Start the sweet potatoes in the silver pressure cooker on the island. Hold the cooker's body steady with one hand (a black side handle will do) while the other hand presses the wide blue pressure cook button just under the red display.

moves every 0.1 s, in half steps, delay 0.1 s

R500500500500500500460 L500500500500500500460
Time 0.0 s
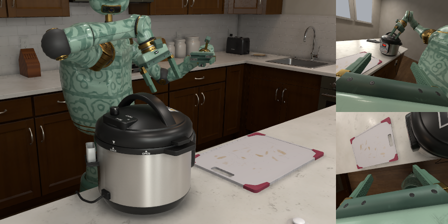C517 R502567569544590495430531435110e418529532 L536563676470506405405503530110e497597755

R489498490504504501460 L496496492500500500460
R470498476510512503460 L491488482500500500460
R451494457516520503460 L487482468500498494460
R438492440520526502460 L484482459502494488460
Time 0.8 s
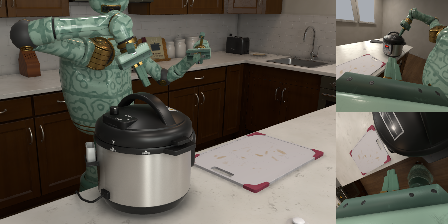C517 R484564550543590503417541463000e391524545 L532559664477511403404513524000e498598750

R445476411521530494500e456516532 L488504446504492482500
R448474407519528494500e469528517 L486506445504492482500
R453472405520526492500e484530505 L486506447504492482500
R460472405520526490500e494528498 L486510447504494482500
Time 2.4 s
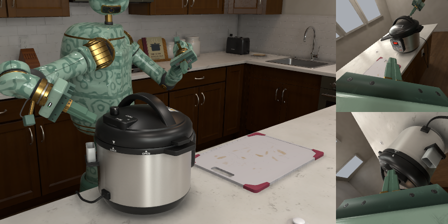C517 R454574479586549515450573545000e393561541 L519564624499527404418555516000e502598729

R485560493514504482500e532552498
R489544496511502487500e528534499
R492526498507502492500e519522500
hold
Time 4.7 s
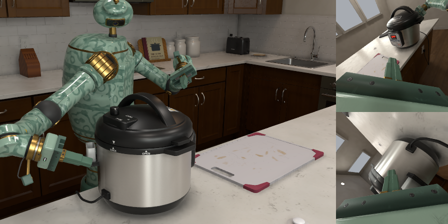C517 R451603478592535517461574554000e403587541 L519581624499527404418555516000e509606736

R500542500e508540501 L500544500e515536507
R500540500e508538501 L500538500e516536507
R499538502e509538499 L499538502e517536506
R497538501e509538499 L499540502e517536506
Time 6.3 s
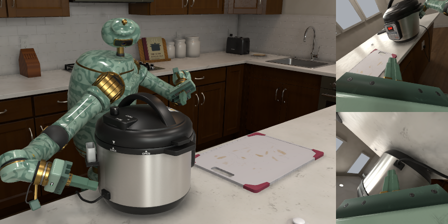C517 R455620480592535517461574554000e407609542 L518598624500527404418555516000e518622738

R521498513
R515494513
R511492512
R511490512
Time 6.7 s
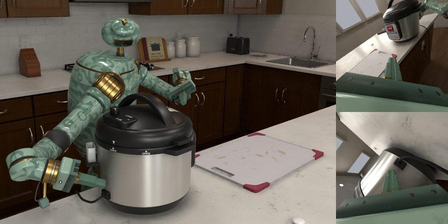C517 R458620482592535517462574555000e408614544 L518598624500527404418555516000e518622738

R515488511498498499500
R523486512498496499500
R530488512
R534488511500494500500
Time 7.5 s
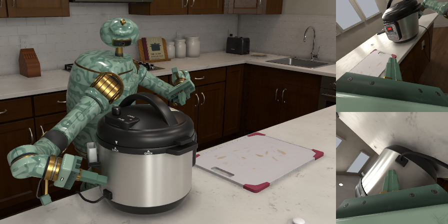C517 R460617482592534519461574554000e407613544 L517597623500527404419556516000e518622738

R551494519
R508496507499500502510
R504496506500500500505
R504498506
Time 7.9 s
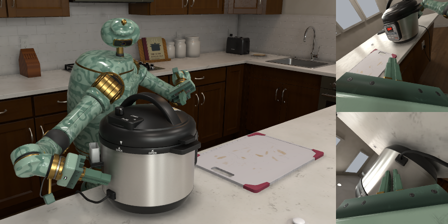C517 R462617482591536519460574554010e408613543 L519598624500527404418556516000e518622739

L500500500
L500500500
R503500503
R502500501
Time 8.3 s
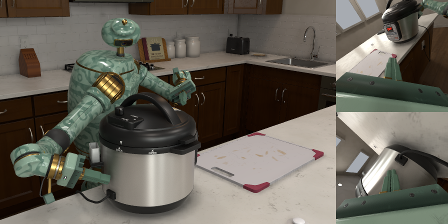C517 R461617483592535519461574554000e408613543 L518598624500527404418555516000e518622738

R501502498
R500508494497496501500
R499514489497494501500
R503518490
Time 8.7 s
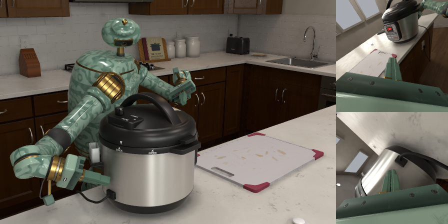C517 R461618482591536520459575553000e409612542 L518598624500527404418555516000e518622738

R508516496
R513506504
R515498511
R513494513
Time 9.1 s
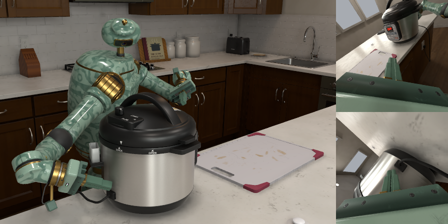C517 R463621481591536521459575552000e411612541 L518598624500527404418555516000e518622738

R514492515
R517490518
R521488519
R525488521
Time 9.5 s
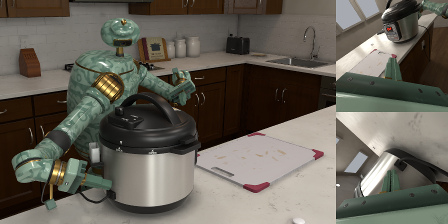C517 R463620481591536520459574553001e409613542 L518598623500527404418556516000e518622738

R527488521498494499500
R529490520
R530490518
R532488517500494500500
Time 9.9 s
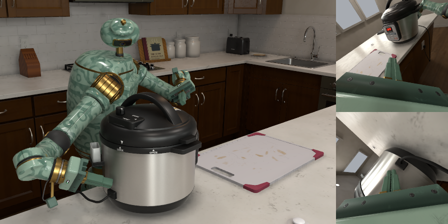C517 R463619482591536521459575552001e409613542 L518598624500527404418556516000e518622739

R532490517500492500500
R531490514
R529492514
R529492514
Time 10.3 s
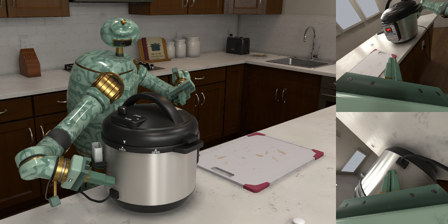C517 R465618482590536523457574551001e410612541 L518598623500527404418556516000e518622738

R531494514499496497500
R533496515499494497500
R537496516500494500500
R537494516500494500500
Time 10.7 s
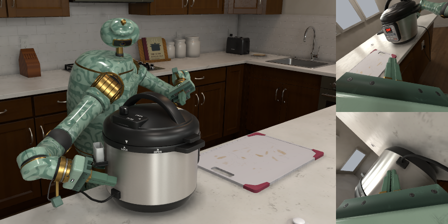C517 R466618482590536524457575551001e411611541 L518598623500527404418556516000e518622738

R537494516
R539492517498494499500
R541494517498494499500
R544494521501494498500
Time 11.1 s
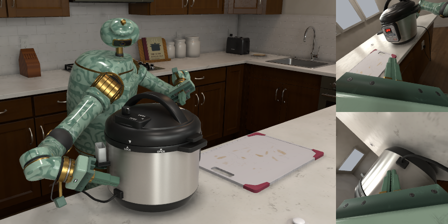C517 R468618482589536526455575549001e412611540 L518598623500527404419556516000e518622738

R546494521501494498500 L507502504
R549492522500492500500 L508502507
R551492525498492499500
R552492528498492499500
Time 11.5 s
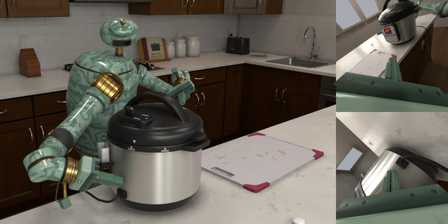C517 R471618482589536529454574549001e414610539 L517598623500527404419556516000e518622738

R508494509499500502500
R506496506 L504500506
R506498506 L501500503
hold
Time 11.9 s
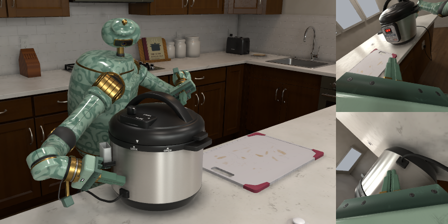C517 R472618483588537529453574548000e415609538 L519598624500527404418555516000e518622739

hold
R504496506
R503496505
R501498503
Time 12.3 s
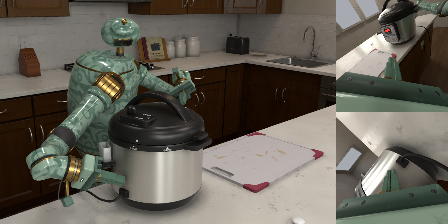C517 R472618483588537529453574548000e415609538 L518598624500527404418555516000e518622738

R503506499499498497500
R504516495
R507516498501500496500
R510508509501500498500
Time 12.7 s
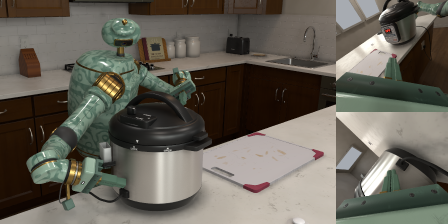C517 R472620482589536529454575548000e416609538 L518598624500527404418555516000e518622738

R511498516
R516488522
R517486525
R523486526
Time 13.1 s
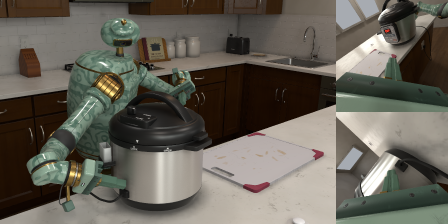C517 R472620482589535528455575549000e414611539 L518598623499527404418556516000e518622738

R525486527
R529486526 L504500508
R531488527500494500500
R533486528
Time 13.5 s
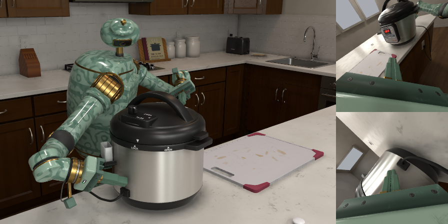C517 R473619483589536528455575549000e414612540 L518598623500527404418556516000e518622738

R536488526501494498500
R536490526
R537492527
R539492528501496498500
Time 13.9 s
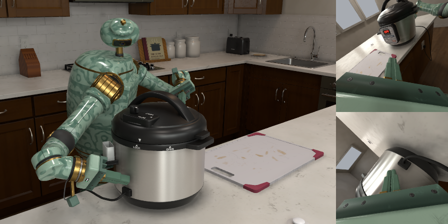C517 R475618484588536529454575548000e414611539 L518598623500527404418556516000e518622738

R539490528501494498500
R539490528 L508500509
R534492530
R527492532
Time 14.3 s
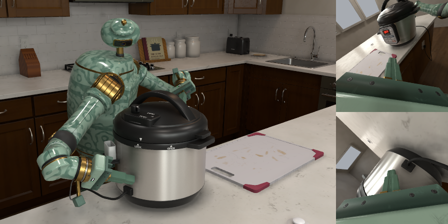C517 R478618485588536530453575547000e415611539 L518598623500527404418555516000e518622738

R527492532501494498500
R529492533501492498500
R531492533
R531492533
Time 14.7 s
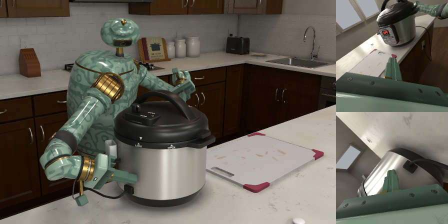C517 R480618486588536531453575547000e416612539 L518598623500527404418556516000e518622738

R531492533
R531492533501492498500
R531492533
R533492534
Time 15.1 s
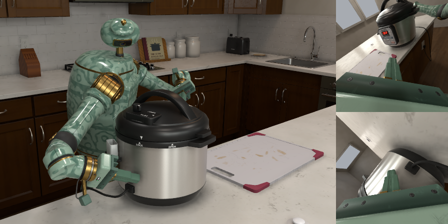C517 R482618486588536532453575546000e416613539 L518598623500527404418556516000e518622738

R532492536
R532492536501492498500
R532492536
R532492536
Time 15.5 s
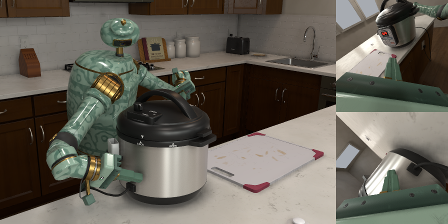C517 R484618487588536532453575546000e417613539 L518598622500527404418556516000e518622738

R501494509500500500500
R503492509
R507496511500500500500
R509498511
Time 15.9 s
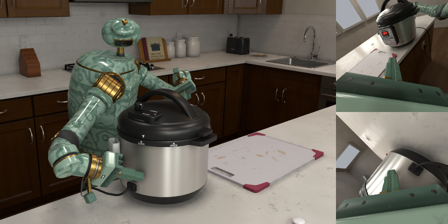C517 R484617488588536532452575545000e417613539 L518598624500527404418556516000e518622739

R507498511 L501500503
R504498508
R503496505
hold
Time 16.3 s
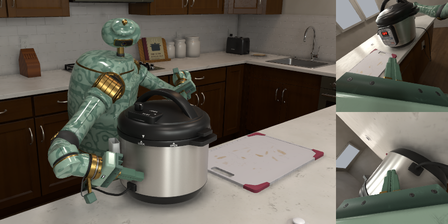C517 R484617488588536532452575545000e417613539 L519598624500527404418555516000e518622738

R491500503
R472504501502502501500
R448514512501504503500
R431522532501506503500 L498498499
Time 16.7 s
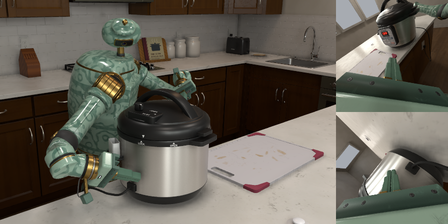C517 R481618488588536531452575546000e416612539 L519598624500527404418555516000e518622738

R434526548
R455522555502504501500 L499500502
R483516547e474538542
R507510532
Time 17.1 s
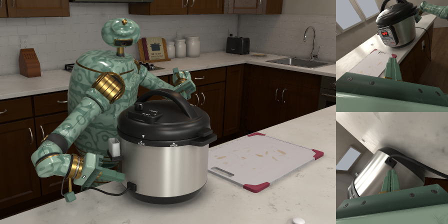C517 R469623498588537528453574549000e404620549 L519598624500527404418555516000e518622738

R517502518 L500498500
R515496513
R517492514
R520492515
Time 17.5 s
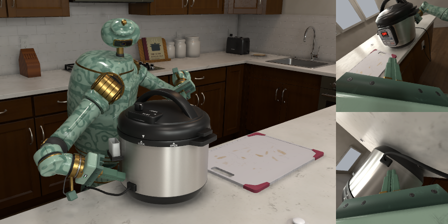C517 R470623500589537528454574549000e403623552 L518598623499527404418556516000e518622738

R526492517
R530492518
R531490521
R535490522
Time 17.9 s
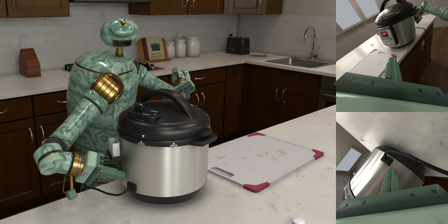C517 R470623500589537527454574550000e403623553 L518598623500527404419556516000e518622738

R539492523
R539492521
R504496506499500502500
hold
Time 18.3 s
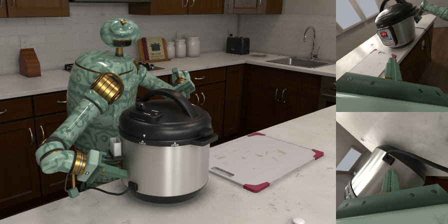C517 R471621500589537527454574549000e403623552 L518598623500527404418556516000e518622738

R501500504500500500500 L503500503
hold
hold
R502494488499508497500 L500500500
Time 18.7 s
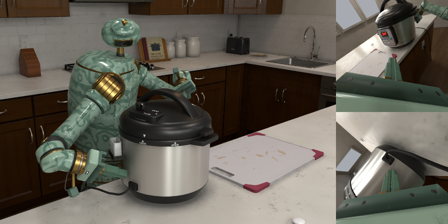C517 R471622501588538527453573549000e403622553 L519598624500527404418555516000e518622739

R504492474499516496500
R515494467499520496500
R527496469499516497500
R527498488501510498500
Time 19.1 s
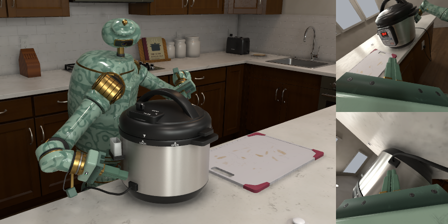C517 R473621495592536517461575554000e404624553 L518598624500527404418555516000e518622738

R521498507
R517496514
R514492515
R516490516e493496502
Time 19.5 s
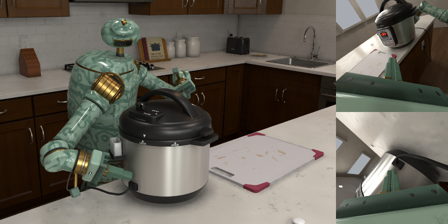C517 R475620495592536514463575555000e405626553 L518598623499527404418556516000e518622738

R522490518e491494501
R523492520e496498501
R527492521
R530490523
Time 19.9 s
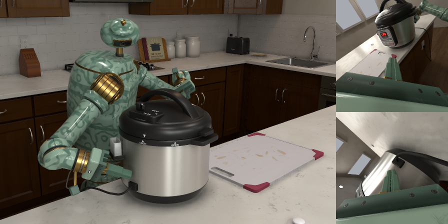C517 R475619495592536513463574556000e403624553 L518598623500527404418556516000e518622738

R534488524
R536490524
R536490524501494498500
R536490524
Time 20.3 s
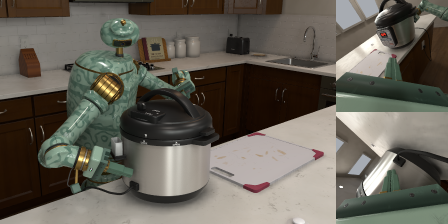C517 R476618496592536513463574556000e403624553 L518598623500527404418556516000e518622738

R536490524
R536492526500494500500
R534494526
R534496526
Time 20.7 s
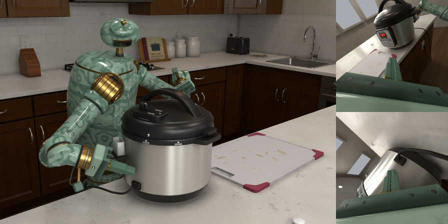C517 R478617496592537514462574555000e403624553 L518598623500527404418556516000e518622738

R534496524499494497500
R534496524
R534496524501494498500
R534496526
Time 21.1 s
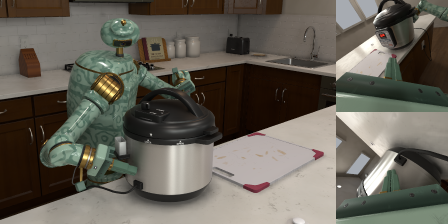C517 R479617497592536514462575555000e404624553 L518598623500527404418556516000e518622738

R534494526
R534494524501494498500
R534496524
R534496524
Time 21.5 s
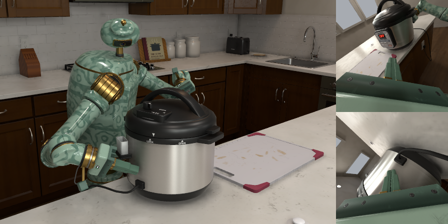C517 R480617498592536515462575555000e404624552 L518598623500527404418556516000e518622738

R532498523
R523504514
R513510504
R510508501
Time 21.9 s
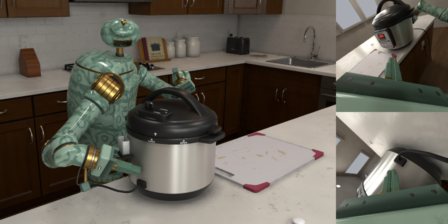C517 R482618498592536516461575554000e405624552 L518598624500527404418556516000e518622738

hold
hold
hold
R487486502492496499500
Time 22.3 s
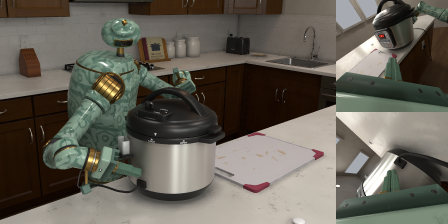C517 R482619498592536517461575554000e406624552 L518598624500527404418556516000e518622738

R467474498482494498500
R451456497473494500500
R444442503468492500500e479480501
R445434514465490503500e477476501
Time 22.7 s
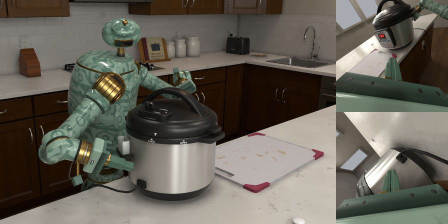C517 R475612497591538515460582541000e403622552 L519598624500527404418555516000e518622738

R451434522464490507500 L500500500
R455436527465488510500 L503502490
R460440533469486511500 L505504478
R463444536471486512500 L507506466499500502500
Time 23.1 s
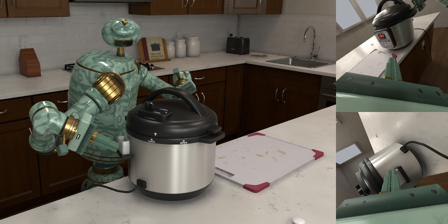C517 R464599502588546511453586516000e397616552 L519598622500527404418555516000e518622737

R467448542470484513537 L509506459
R471454550472484516500 L510506457
R478462554474484517540 L510506457497500501500
R485470558474482517536e479468508 L510508457
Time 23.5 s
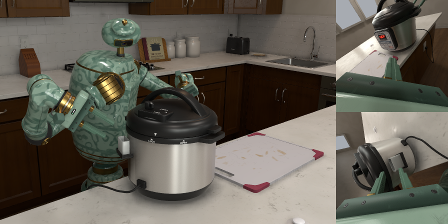C517 R458588511581558509443582493052e390607554 L521599614499526404418555516000e519622730

R491476560475480517540e484472505 L510508457
R499484561477480518537e479466508 L510506457
R505490561477480518500e472452516 L510506457499500502500
R510494560477478518500e465442522 L510504457
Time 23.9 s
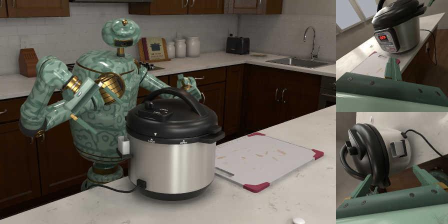C517 R457584524571570507435570470110e386601556 L523601604498526403417554516000e519622722

R512498559479478518500e473440519 L510508457499500502500
R516500556479478518500e481444513 L510506457497500501500
R517502552479478518500e489446507 L510508457
R520502549479476518500e495444503 L510506457
